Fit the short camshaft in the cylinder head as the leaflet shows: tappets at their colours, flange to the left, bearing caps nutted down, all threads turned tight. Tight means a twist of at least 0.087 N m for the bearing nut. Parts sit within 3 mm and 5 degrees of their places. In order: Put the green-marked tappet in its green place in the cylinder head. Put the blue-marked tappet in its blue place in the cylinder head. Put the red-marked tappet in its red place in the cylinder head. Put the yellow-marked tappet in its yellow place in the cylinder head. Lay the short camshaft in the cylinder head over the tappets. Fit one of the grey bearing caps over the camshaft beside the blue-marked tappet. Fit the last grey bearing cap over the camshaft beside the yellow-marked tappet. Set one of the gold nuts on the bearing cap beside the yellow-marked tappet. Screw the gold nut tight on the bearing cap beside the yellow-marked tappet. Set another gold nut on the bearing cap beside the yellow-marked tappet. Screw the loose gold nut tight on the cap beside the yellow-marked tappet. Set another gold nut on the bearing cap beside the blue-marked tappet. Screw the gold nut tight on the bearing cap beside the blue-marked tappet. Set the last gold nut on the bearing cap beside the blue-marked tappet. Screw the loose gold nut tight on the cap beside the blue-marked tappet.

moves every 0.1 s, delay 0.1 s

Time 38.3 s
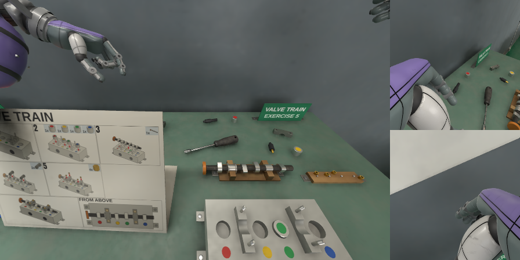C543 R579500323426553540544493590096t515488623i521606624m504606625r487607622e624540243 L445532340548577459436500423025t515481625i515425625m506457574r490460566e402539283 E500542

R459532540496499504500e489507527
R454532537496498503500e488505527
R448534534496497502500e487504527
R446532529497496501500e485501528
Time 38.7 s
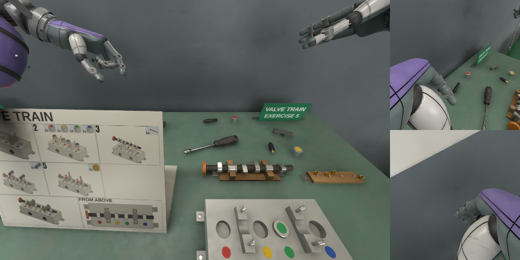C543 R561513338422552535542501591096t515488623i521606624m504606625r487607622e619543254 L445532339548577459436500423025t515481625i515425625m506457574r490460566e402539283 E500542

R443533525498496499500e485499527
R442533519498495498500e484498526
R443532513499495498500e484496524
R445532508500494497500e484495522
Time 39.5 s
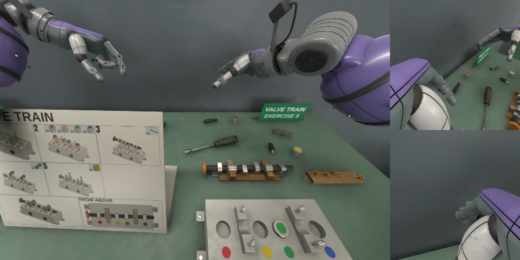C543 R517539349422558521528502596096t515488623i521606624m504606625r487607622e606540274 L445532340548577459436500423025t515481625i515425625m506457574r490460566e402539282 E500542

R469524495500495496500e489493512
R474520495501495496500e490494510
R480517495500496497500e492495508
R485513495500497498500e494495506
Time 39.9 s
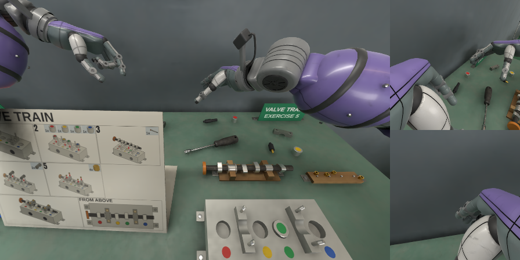C543 R506548347424562516521501598096t515488623i521606624m504606625r487607622e602537280 L445532340548577459436500423025t515481625i515425625m506457574r490460566e402539283 E500542

R490510497500498498500e496497504
R494505498e498498502
hold
hold
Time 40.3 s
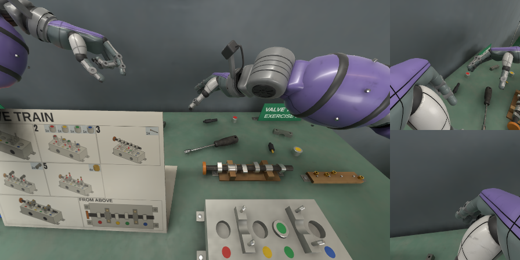C543 R501552346425564514518500598096t515488623i521606624m504606625r487607622e600536282 L445532340549577459436500423025t515481625i515425625m506457574r490460566e402539283 E500542

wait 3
Rm500498500
Ri498500500m500481499r500489501
Ri496500500m500456485r500458494
Ri495500500m502445462r502437467
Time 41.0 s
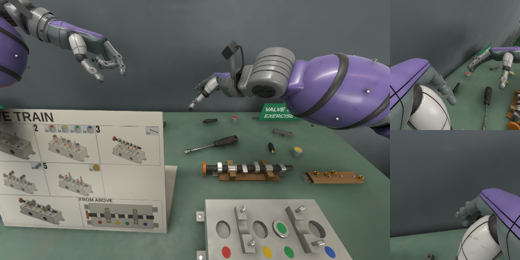C543 R501552346425564514518500598096t515488623i520606624m504594625r487600622e600536282 L445532340549577459436500423025t515481625i515425625m506457574r490460566e402539283 E500542

Rm502459456r503449447
Ri498500500m502482469r502477457
Rr501496479
Rm500499493r500499493
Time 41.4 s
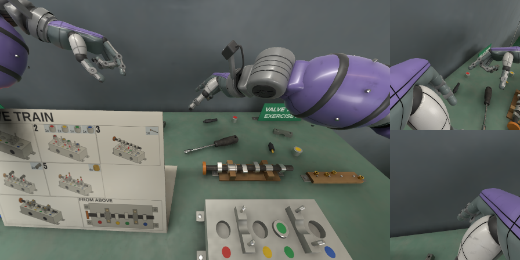C543 R501552346425564514518500598071t515488623i516605624m506544580r490540572e600536281 L445532340549577459436500423025t515481625i515425625m506457574r490460566e402539283 E500542

Ri500499500r500500495
R500496502t500506501i500494501
R500491505t500511501i500489501
R499493513t500512501i500485501
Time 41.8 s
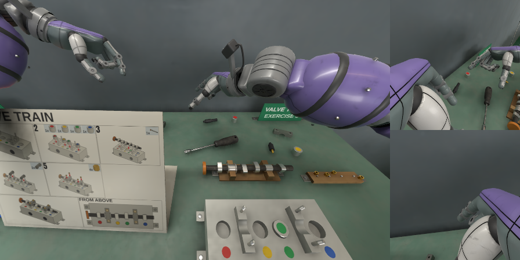C543 R501551346425564514518500598066t515491624i516601625m506544575r490540567e600536282 L445532340549577459436500423025t515481625i515425625m506457574r490460566e402539283 E500542

R499503523500501500500t500513500i500486500
R499524524500502500500t500513500i500487500
R500546517500503500500t500512500i500494500e495523502
R499559508500503500500t500506500i500495500e496530499
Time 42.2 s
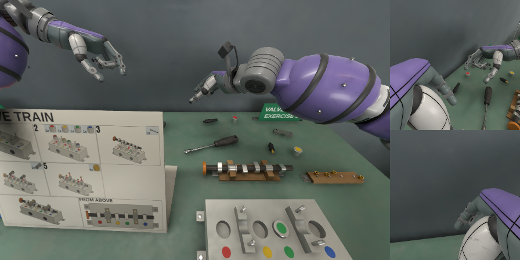C543 R501556354425564515520500598041t515508624i516583625m506544575r490540566e597537284 L445532340548577459436500423025t515481625i515425625m506457574r490460566e402539282 E500542

R497564504500503500500t499500500i500499500e494534498
R485558504501503500500t500506500i500491500m500500498r500500499e484535503
R469550505501503500500t500501500i499499500m500500499e471534510
R457533505500503500500t501505500i500495500e462527515
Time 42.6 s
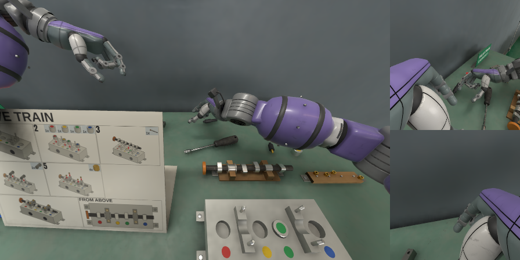C543 R497580357426564518523500597032t515513624i516577625m506544574r490540566e593550284 L445532340548577459436500423025t515481625i515425625m506457574r490460566e402539283 E500542

R454517504t500499500i500504500m500500501e459516517
R458506503r500500501
R467501502501501500500
R472501502
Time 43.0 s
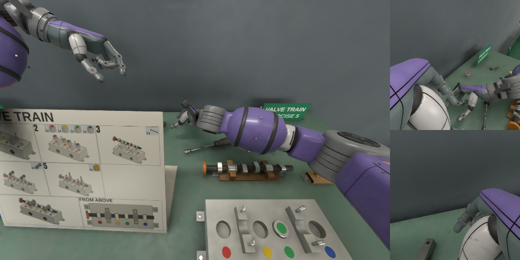C543 R480587359426565519525500597033t515514624i515580625m506544574r490540566e578558290 L445532340548577459436500423025t515481625i515425625m506457574r490460566e402539283 E500542

R473501502
R473501502e475500507
R473501502e475499507
R473500502e474500506
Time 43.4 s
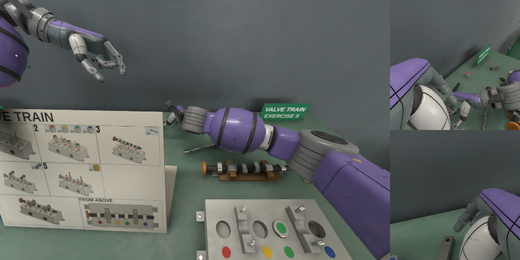C543 R469587360426564520526500597034t515513624i515581625m506544574r490540566e567560293 L445532340548577459436500423025t515481625i515425625m506457574r490460566e402539283 E500542

R473502501e474501504
R473500502
R473501502
R473502502
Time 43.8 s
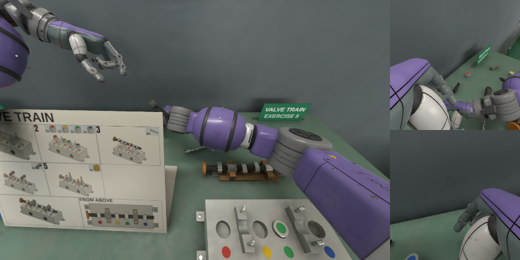C543 R458588361426564520526500597034t515513624i515581625m506544574r490540566e557559295 L445532340548577459436500423025t515481625i515425625m506457574r490460566e402539283 E500542

R473502501
R476501501
R480501501e479496501
R487500501
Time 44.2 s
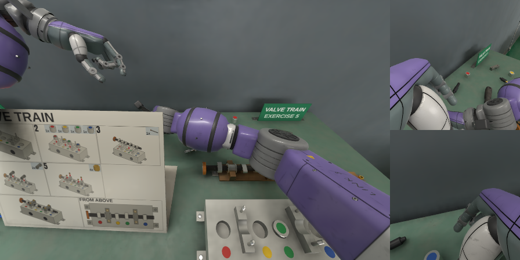C543 R448588361426564520526500597034t515513624i515581625m506544574r490540566e546560296 L445532340548577459436500423025t515481625i515425625m506457574r490460566e402539283 E500542

hold
hold
hold
R500501501
R497504502500498500500
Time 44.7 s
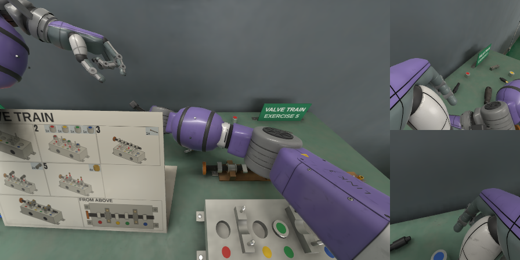C543 R445588361426564520526500597034t515513624i515581625m506544574r490540566e542559296 L445532340548577459436500423025t515481625i515425625m506457574r490460566e402539283 E500542

R493508504500496500500
R490513506500495500500
R487516506500494500500e486497500
R486517505e484494500
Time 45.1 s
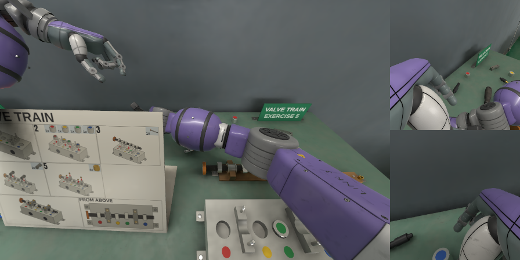C543 R443590362425564518523500597034t515513624i515581625m506544574r490540566e540559295 L445532340548577459436500423025t515481625i515425625m506457574r490460566e402539283 E500542

R487515503500498500500
R489513502
R492510501
R495506501
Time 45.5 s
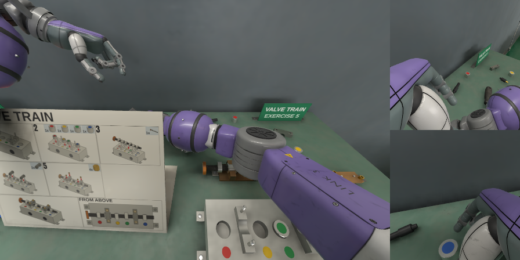C543 R437597364425564514518500598034t515513624i515581625m506544574r490540566e533558295 L445532339548577459436500423025t515481625i515425625m506457574r490460566e402539283 E500542

hold
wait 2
Rt500505500i500495500
hold
Rt500505500i500495500
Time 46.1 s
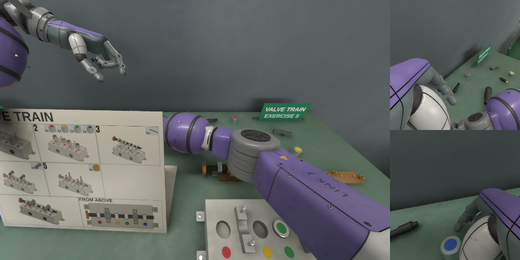C543 R436599364425564514518500598033t515514624i515580625m506544574r490540566e531559294 L445532339549577459436500423025t515481625i515425625m506457574r490460566e402539283 E500542

Rt500504500i500495500
Rt500504500i500495500
Rt500504500i500495500
Rt500504500i500495500
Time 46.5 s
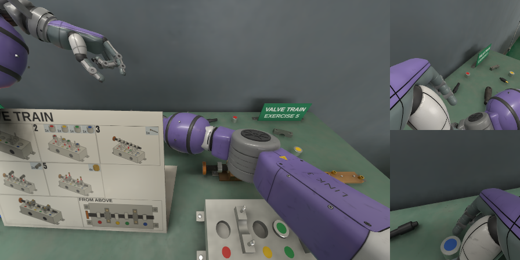C543 R436599364425564514518500598023t515520624i516573625m506544574r490540566e531559294 L445532339549577459436500423025t515481625i515425625m506457574r490460566e402539283 E500542

Rt500504500i500495500
Rt500504500i499495500
Rt500505500i500495500
Rt500505500i500495500
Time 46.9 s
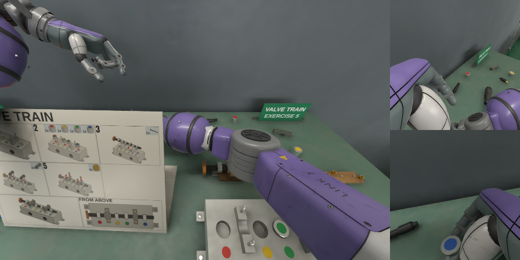C543 R436599364425564514518500598016t515524625i516568626m506544574r490540566e531559294 L445532339549577459436500423025t515481625i515425625m506457574r490460566e402539283 E500542

Rt500504499i500496499r500500499
Rt500510497i501489497m500500497r500500497
Rt501516495i502483494
Rt501517495m500500497r500500497
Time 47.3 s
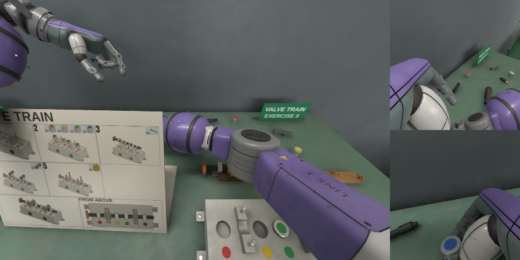C543 R436599364425564514518500598014t515526624i515566626m506544574r490540565e531559294 L445532339549577459436500423025t515481625i515425625m506457574r490460566e402539283 E500542

Rt502518495i503483494m500500497r500500497
Ri503483495m500500497
Rm500500497r500500497
Rm500500497r500501497
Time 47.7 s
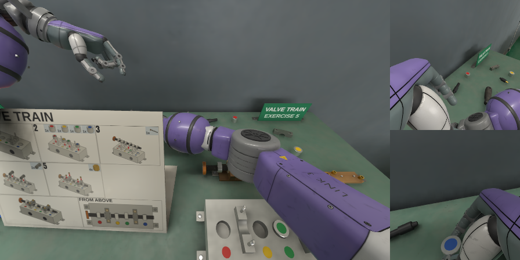C543 R436599364425564514518500598013t515526624i516565625m506544570r490540561e531559294 L445532339549577459436500423025t515481625i515425625m506457574r490460566e402539283 E500542

R502497499 L500498497
R507491498m500500497r500501497 L500495492
R512485498 L500490483
R516481498m500500497r500501498 L499483471
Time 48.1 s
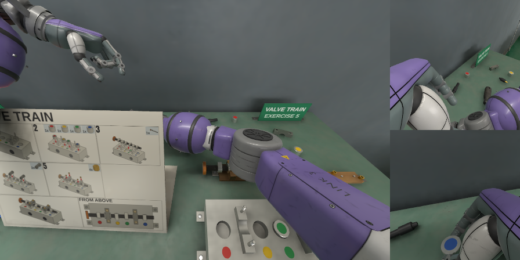C543 R437597364425564514518500598013t515526624i516565625m506544566r490541558e533559295 L445531338548577459436500423025t515481625i515425625m506457574r490460566e401539282 E500542

R519481497e525489507 L498479464
R523483497 L498477462
R526486498m500501499r500501499 L499481468
R527488498 L500487478
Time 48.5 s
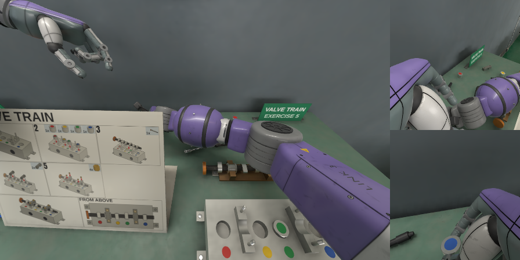C543 R445590363425564514518499598013t515526624i516565625m506544564r490542556e543555297 L445523325548578460436500423025t515481625i515425625m506457574r490460566e395539276 E500542

R526489498 L500493488
R527490499
R527490499e528492500
R527490498e526490500
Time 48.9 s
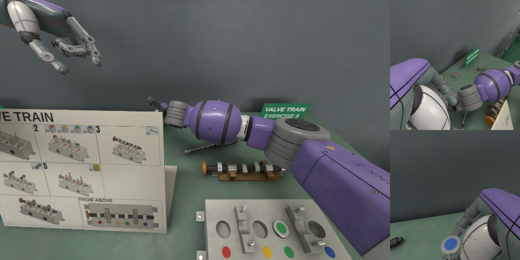C543 R456586362425564514518500598014t515526624i516565625m506545563r490543555e555554297 L445519319549578460436500423025t515481625i515425625m506457574r490460566e393538273 E500542

R527490498
R527489498
R527489498
R527490498
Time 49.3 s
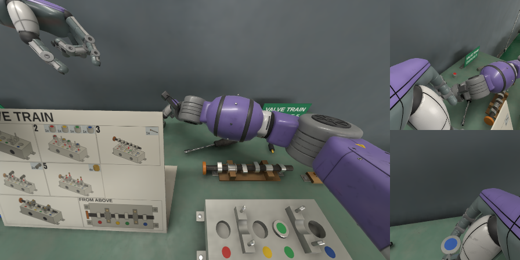C543 R467581361425564514518500598014t515526624i516565625m506545563r490543555e566551296 L445519319549577459436500423025t515481625i515425625m506457574r490460566e393538274 E500542

R529490498e526490494
R530488498e527488493
R539485497e534486489
R549482495e543485482
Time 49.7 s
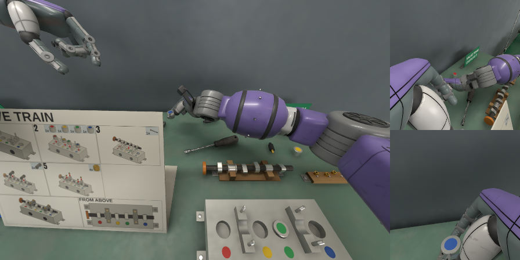C543 R479577360425564514518499598014t515526624i516565625m506545563r490543555e577547294 L445519319549577459436500423025t515481625i515425625m506457574r490460566e393538274 E500542

R556481486e550484474
R555484474e550488468
R545491464e546492465
R532497459e536496468
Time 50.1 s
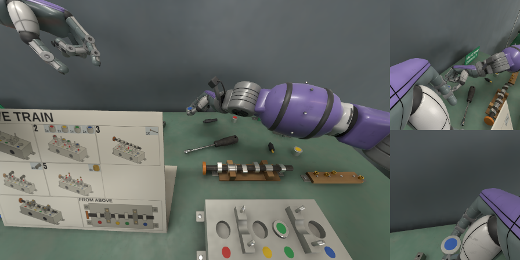C543 R497570356425564514518499598013t515526624i516565625m506545563r490543555e596542284 L445519319549577459436500423025t515481625i515425625m506457574r490460566e393538274 E500542

R519501464
R512502474
R507502485
hold
